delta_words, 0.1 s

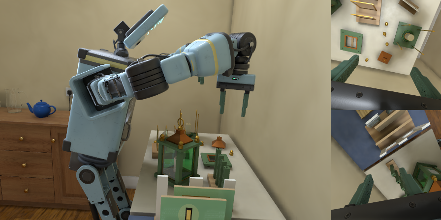R 225 176 754, 1 100 -1, -92 1 38, 56. L 237 176 1549, 0 100 0, 2 0 100, 110. Base. Camera 622, 1 24 97, 100 -5 0

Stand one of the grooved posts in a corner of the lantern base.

R near 1 L right 1 down 2 near 5 ccw 1 close 40 B500500500
